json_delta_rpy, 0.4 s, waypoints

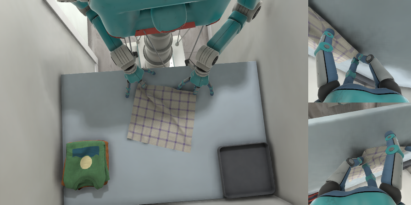R 246 -121 826, 37 25 -90, 75 49 45, 0, tips 0 5 120, 75 0 122, 0 10 127, -84 0 118. L 315 114 827, 45 -15 -88, -83 29 -48, 0, tips 0 -2 121, 75 0 122, 0 -7 128, -75 0 122. Base. Camera 482 -100 1932, -13 2 -99, 16 99 0

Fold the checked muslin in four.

{"right": {"position": {"x": 0.0, "y": -0.1, "z": 0.0}, "thumb": {"thumb_x": 0.0, "thumb_y": 27.8, "thumb_z": -27.9}, "index": {"index_x": -0.3, "index_y": 0.0, "index_z": -0.1}, "middle": {"middle_x": 0.0, "middle_y": -48.4, "middle_z": -57.1}, "ring": {"ring_x": -1.4, "ring_y": 0.0, "ring_z": -0.6}}, "left": {"position": {"x": -4.5, "y": 0.8, "z": 0.0}, "rotation": {"roll": 0.0, "pitch": 0.0, "yaw": 0.5}, "thumb": {"thumb_x": 0.0, "thumb_y": -29.0, "thumb_z": -29.0}, "index": {"index_x": 0.1, "index_y": 0.0, "index_z": -0.1}, "middle": {"middle_x": 0.0, "middle_y": 53.5, "middle_z": -60.1}, "ring": {"ring_x": 0.3, "ring_y": 0.0, "ring_z": 0.2}}}
